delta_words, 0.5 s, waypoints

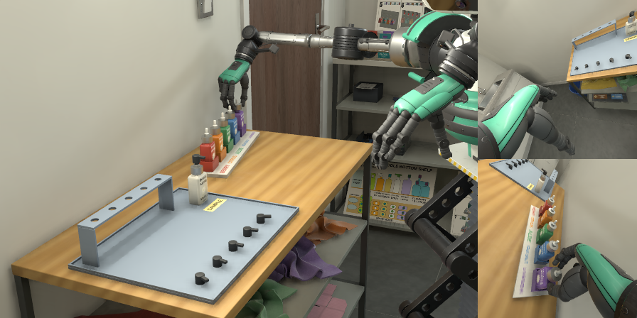R -23 527 1929, 1 100 0, -66 1 -75, 37, tips 15 21 125, 24 73 125, 6 73 125, -10 40 66, -22 40 59. L 272 362 981, 0 100 0, 99 0 16, 96, tips 15 12 123, 21 -106 124, 4 -106 125, -13 -107 122, -28 -104 102. Base. Camera 636, -1 34 94, 100 3 0

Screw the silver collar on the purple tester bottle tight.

R right 1 up 1 tipaway 0 close 16t500509500i500492500m500491500r500500500l500500500 L right 0 B500500500
